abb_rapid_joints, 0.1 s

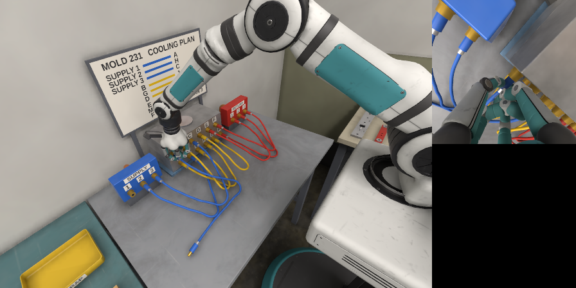R joints -15 50 81 -6 40 120, 704 158 128, 15 -2 -99, -19 -98 0, 13, tips 0 -10 147, -14 4 119, 9 14 149, -7 16 150, 20 7 91. Torso joints 774. Base. Camera 139 460 678, 57 -53 -63, -73 -68 -9
MoveAbsJ [-15.1,50.1,81.4,-5.5,40.5,119.8], vmax, fine, tool0;
g_MoveTo 13.4;
Set_thumb [0.0,-10.1,147.2];
Set_index [-14.4,4.3,118.8];
Set_middle [8.9,13.9,149.5];
Set_ring [-7.4,15.7,149.7];
Set_little [20.1,7.4,90.6];
Set_torso [773.8];
Set_base [0.0,0.0,0.0];

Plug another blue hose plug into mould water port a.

MoveAbsJ [-15.1,49.9,81.8,-5.6,40.4,120.0], vmax, fine, tool0;
g_MoveTo 30.6;
Set_thumb [0.0,-24.1,149.3];
Set_index [-16.3,5.6,116.4];
Set_middle [14.1,20.1,149.6];
Set_ring [-14.4,20.3,149.7];
Set_little [20.3,6.6,92.6];
Set_base [-0.2,0.1,0.0];
